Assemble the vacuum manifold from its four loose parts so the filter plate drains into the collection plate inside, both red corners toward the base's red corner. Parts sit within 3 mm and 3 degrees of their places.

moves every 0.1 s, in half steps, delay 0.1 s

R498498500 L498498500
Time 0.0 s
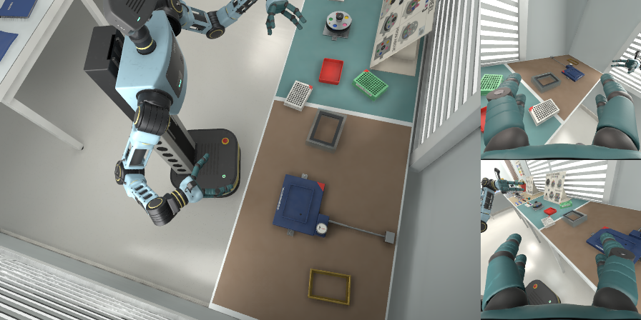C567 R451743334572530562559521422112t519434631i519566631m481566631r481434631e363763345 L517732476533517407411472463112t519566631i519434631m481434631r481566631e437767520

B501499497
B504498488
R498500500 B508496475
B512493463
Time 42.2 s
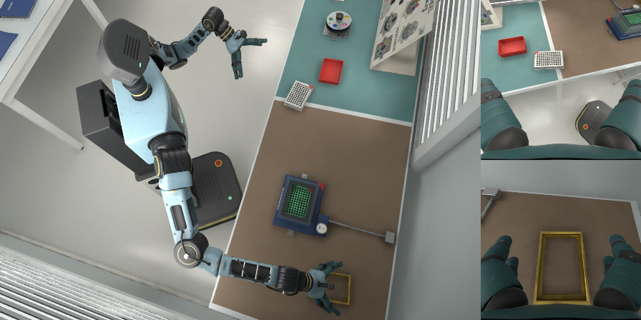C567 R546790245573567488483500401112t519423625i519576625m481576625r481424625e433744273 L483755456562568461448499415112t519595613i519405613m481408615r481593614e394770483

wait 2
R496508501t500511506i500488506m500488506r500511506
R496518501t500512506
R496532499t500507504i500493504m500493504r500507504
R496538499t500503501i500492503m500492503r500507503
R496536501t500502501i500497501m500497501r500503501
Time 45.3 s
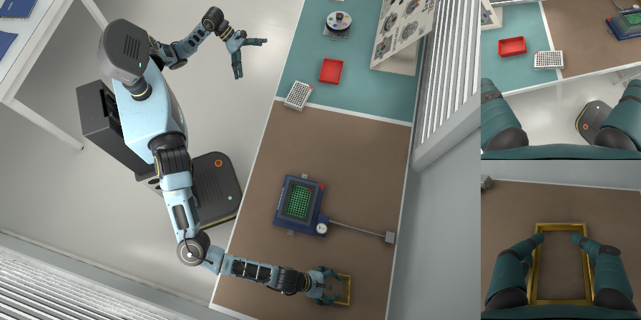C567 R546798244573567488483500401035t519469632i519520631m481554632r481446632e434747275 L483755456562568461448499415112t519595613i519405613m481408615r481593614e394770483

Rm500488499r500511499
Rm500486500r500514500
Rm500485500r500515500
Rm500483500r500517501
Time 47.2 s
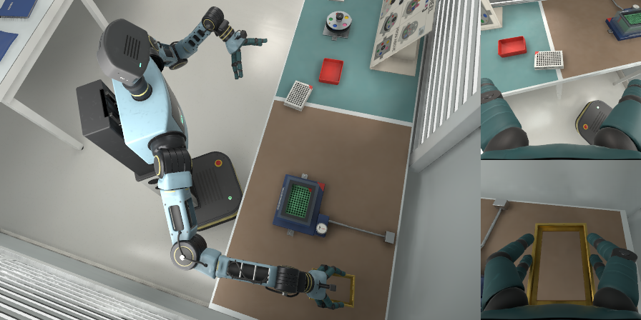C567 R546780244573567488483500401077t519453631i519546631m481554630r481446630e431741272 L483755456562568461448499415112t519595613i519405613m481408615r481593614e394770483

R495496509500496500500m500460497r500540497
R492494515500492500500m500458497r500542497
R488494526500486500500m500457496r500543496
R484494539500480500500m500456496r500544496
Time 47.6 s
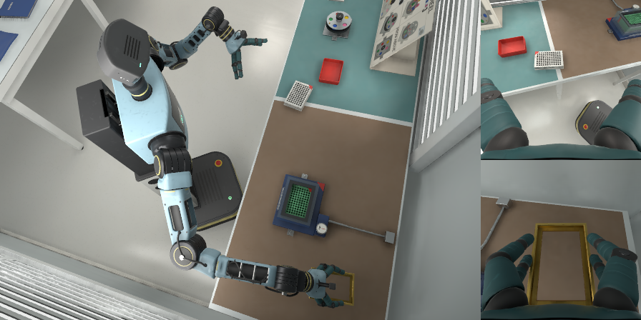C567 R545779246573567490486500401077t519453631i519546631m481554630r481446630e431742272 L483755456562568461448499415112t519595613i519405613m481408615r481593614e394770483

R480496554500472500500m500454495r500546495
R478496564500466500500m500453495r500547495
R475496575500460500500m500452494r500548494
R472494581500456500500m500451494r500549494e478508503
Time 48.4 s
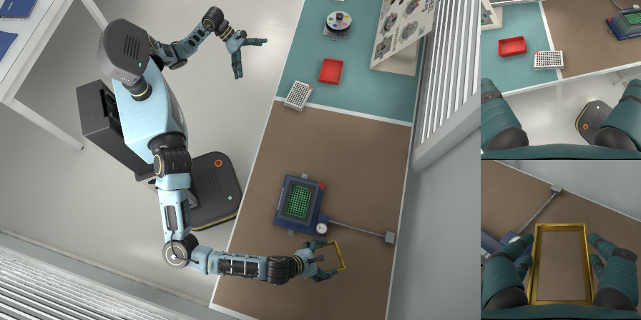C567 R538778269571567520528499404077t519453631i519546631m481554630r481446630e424745273 L483755456562568461448499415112t519595613i519405613m481408615r481593614e394770483

R471494588502452500500
R473494587500452500500
R473494587500452500500
R473494587500452502500
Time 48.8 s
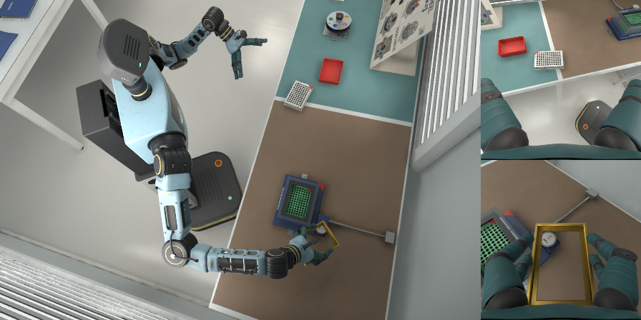C567 R534778284563567538552499415077t519453631i519546631m481554630r481446630e423746274 L483755456562568461448499415112t519595613i519405613m481408615r481593614e394770483

R471494588500452502500e514494496
R471494588500452502500e517490495
R471494588500452502500e519490495
R473494585502454500500e524490496
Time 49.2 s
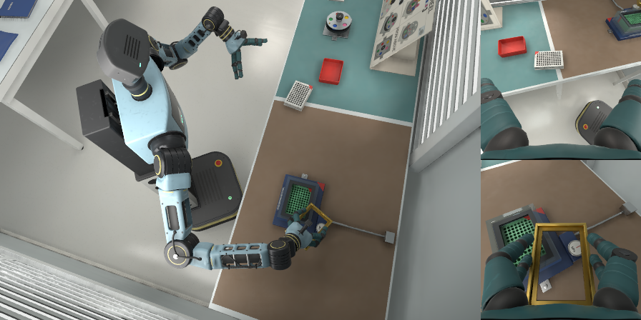C567 R529777298550568554573500432077t519453631i519546631m481554630r481446630e425746273 L483755456562568461448499415112t519595613i519405613m481408615r481593614e394770483

R473494585502454500500
R475496583500456500500
R476498577500458502500
R478504566500464502500
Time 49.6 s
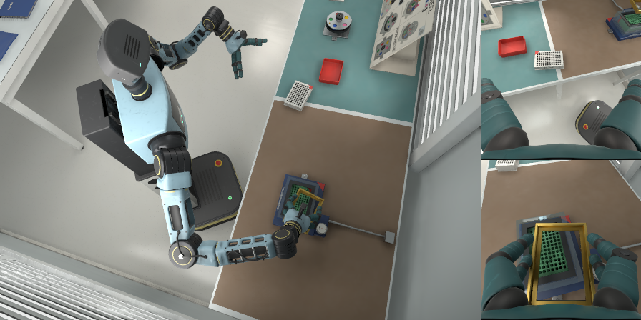C567 R525777313535568565588500453077t519453631i519546631m481554630r481446630e429744273 L483755456562568461448499415112t519595613i519405613m481408615r481593614e394770483

R482508553500472500500
R486512539500478500500
R490512526500486500500
R494508515
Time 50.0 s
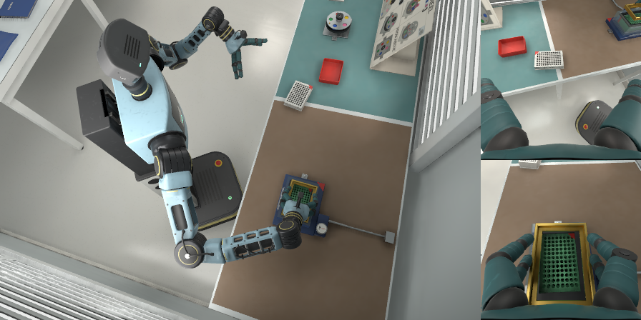C567 R522779321523568570595500468077t519453631i519546631m481554630r481446630e433743273 L483755456562568461448499415112t519595613i519405613m481408615r481593614e394770483

R495504507
hold
hold
hold
hold
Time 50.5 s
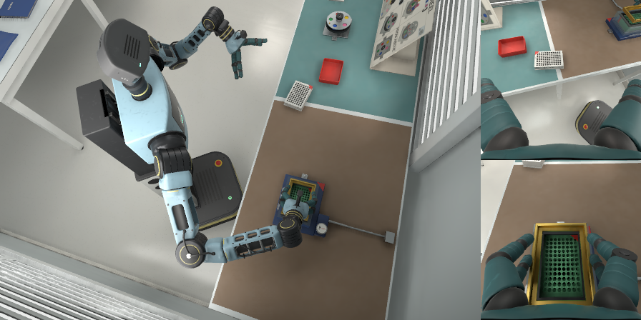C567 R522780323522568570595500470077t519453631i519546631m481554630r481446630e434743273 L483755456562568461448499415112t519595613i519405613m481408615r481593614e394770483

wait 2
R498500500500498500500
R498504500
R498510500
R498514500
R498512500
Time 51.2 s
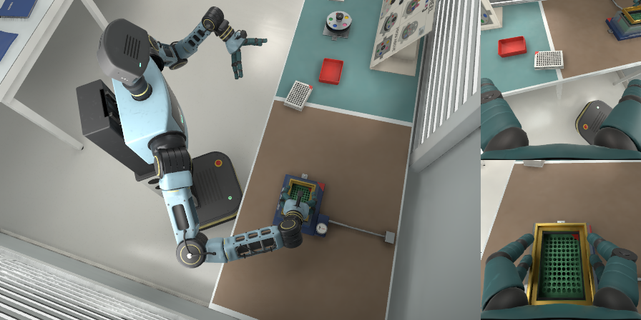C567 R522781323521568571596501471077t519453631i519546631m481554630r481446630e434743273 L483755456562568461448499415112t519595613i519405613m481408615r481593614e394770483

R498508500
hold
hold
hold
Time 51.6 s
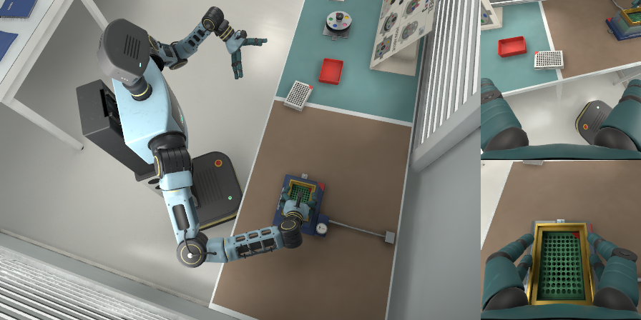C567 R522783323521568571596501471077t519453631i519546631m481554630r481446630e434744273 L483755456562568461448499415112t519595613i519405613m481408615r481593614e394770483

Rt500493500i500508500m500457497r500544497
R496498499t500481500i500520500m500468506r500532506
R495496497t500470493i500530493m500485506r500515506
R495498497t500472489i500529489m500497503r500503503
Ri500520490m500502500r500497500
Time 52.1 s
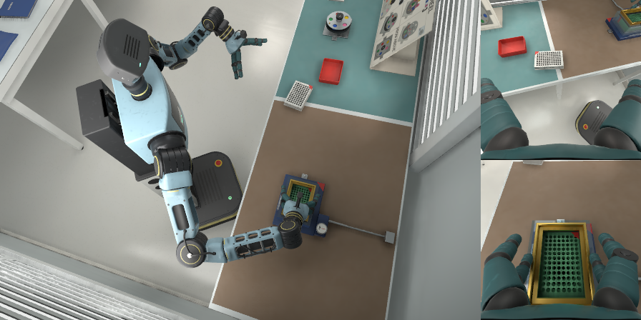C567 R522783322521568571596501471112t519430628i519568629m481555634r481445634e434744273 L483755456562568461448499415112t519595613i519405613m481408615r481593614e394770483

Rm500507498r500492498
Rm500513495r500487495
Rm500517493r500484493
R498498500m500519491r500481490
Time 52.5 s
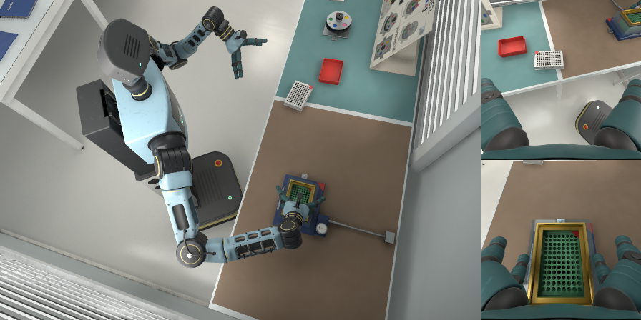C567 R522783322521568571596501471112t519418621i519582621m481563631r481436631e434744273 L483755456562568461448499415112t519595613i519405613m481408615r481593614e394770483

Rm500516491r500484491
Rm500511493
Rr500494496
R498494500t500513509i500490507m500487508r500513508
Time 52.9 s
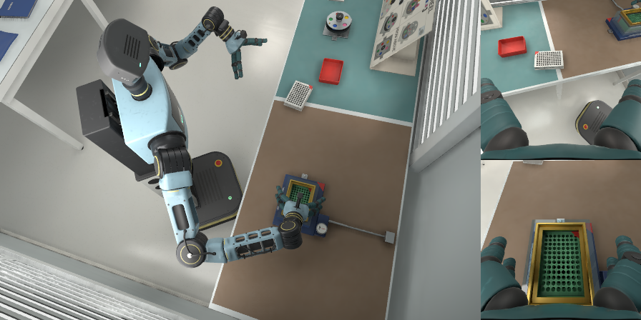C567 R522783322521568571596501471112t519418621i519583621m481581622r481419622e434744273 L483755456562568461448499415112t519595613i519405613m481408615r481593614e394770483

R496484501m500488508r500511507
R497474507t500512508i500491505m500488508r500513508
R499464516t500506503i500491504m500495503r500506503
R499462533502502500500t500505502i500492504m500494503r500505503
